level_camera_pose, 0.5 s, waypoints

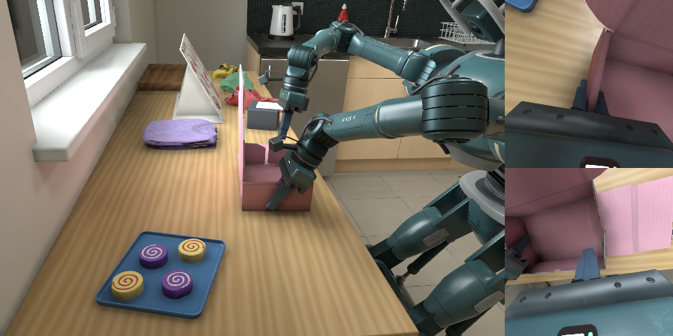R 96 381 1005, -19 97 -18, -10 16 98, 0. L 62 465 783, -50 86 -3, -8 -2 100, 9. Base. Camera 488, 2 43 90, 100 -4 0
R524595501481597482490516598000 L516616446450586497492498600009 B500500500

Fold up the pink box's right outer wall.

R540598522441571461470526592000 L515617446448585498492497600000
